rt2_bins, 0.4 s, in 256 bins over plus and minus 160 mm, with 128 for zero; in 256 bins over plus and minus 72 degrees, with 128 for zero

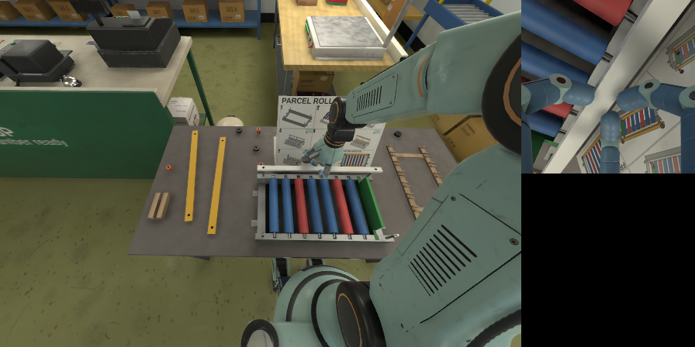R 378 4 105, 0 0 -100, 100 0 0, 20, tips 0 -22 132, 13 10 131, -13 10 131. Base. Head 1 60. Camera 40 211 645, 50 1 -87, 2 -100 0

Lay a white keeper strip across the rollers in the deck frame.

0 128 128 125 128 128 128 245 128 128 128 128 128 128 128 128 128 128 128 128 128 128
